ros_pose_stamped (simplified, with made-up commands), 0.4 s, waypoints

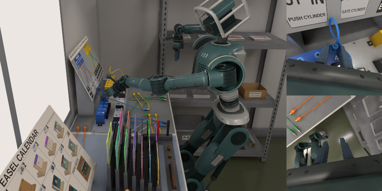R 198 -475 226, 0 -1 -100, -34 -94 1, 32. L 672 -106 87, 69 -37 -62, -49 -87 -3, 27. Base. Camera 427 1469 807, 0 -91 -41, -100 -1 2
right_pose: {position: {x: 0.1984, y: -0.4746, z: 0.2255}, orientation: {x: 0.985, y: -0.170, z: 0.001, w: 0.004}}
right_gripper: {position: 0.0317}
left_pose: {position: {x: 0.6717, y: -0.1065, z: 0.0869}, orientation: {x: 0.870, y: -0.234, z: 0.423, w: 0.096}}
left_gripper: {position: 0.0268}
base: {forward: 0.0000, left: 0.0000, turn_left: 0.000}

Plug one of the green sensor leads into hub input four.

right_pose: {position: {x: 0.1983, y: -0.4745, z: 0.2251}, orientation: {x: 0.985, y: -0.170, z: 0.001, w: 0.004}}
left_pose: {position: {x: 0.5924, y: -0.0958, z: 0.1171}, orientation: {x: 0.884, y: -0.223, z: 0.398, w: 0.099}}
base: {forward: -0.0001, left: 0.0000, turn_left: 0.000}
